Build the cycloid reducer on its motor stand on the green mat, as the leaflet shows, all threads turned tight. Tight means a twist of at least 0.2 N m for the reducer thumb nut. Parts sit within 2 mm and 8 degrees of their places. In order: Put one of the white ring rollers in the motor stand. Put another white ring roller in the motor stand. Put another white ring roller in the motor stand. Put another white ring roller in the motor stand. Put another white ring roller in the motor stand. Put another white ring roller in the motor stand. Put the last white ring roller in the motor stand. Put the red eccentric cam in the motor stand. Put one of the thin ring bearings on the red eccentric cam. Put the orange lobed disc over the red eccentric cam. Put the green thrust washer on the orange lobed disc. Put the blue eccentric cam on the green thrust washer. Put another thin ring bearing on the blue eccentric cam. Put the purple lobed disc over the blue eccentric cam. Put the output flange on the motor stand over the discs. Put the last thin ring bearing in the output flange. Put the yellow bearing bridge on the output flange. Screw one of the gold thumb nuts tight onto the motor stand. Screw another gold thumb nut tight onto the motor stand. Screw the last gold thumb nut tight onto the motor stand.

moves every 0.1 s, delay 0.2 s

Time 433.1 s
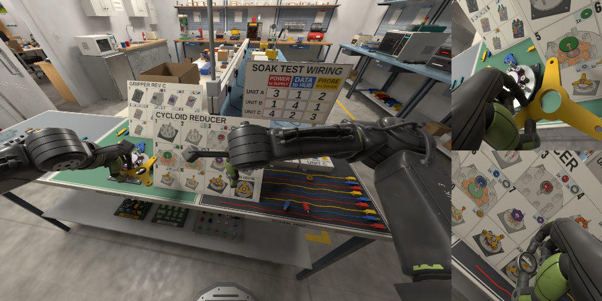C542 R505590322500600500496500600018t517522607i518566608m506545565r490541558l478542552e586549307 L422596327500600500521500402012t517473608i518438611m506455563r490457556l478458551e373556252 E500541

B510561500
Ri501495498r500501499 B509559500
B509555500
B509554500
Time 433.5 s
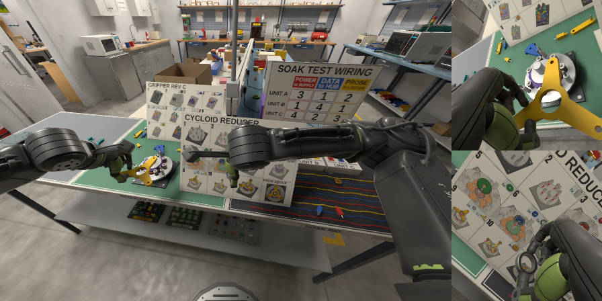C542 R506590322500600500496500600018t517522607i518566608m506545565r490541558l478542552e586549307 L422597327500600500521500402012t517473608i518438611m506455563r490457556l478458551e373556252 E500541

B508552500
B508549499
Li505523483 B508545499
B507542500
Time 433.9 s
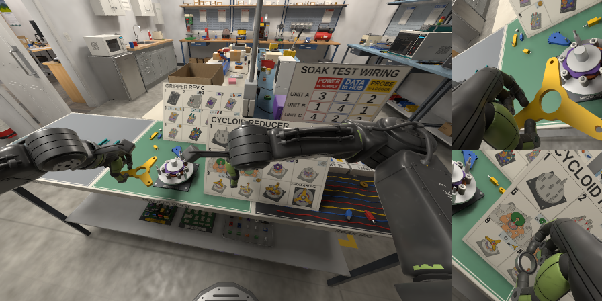C542 R506590322500600500496500600018t517522607i518566608m506545565r490542557l478542552e586549307 L422597327500600500521500402012t517473608i518438611m506455563r490457556l478458551e373556252 E500541

B506539500
B505534500
B505530500
B504527500
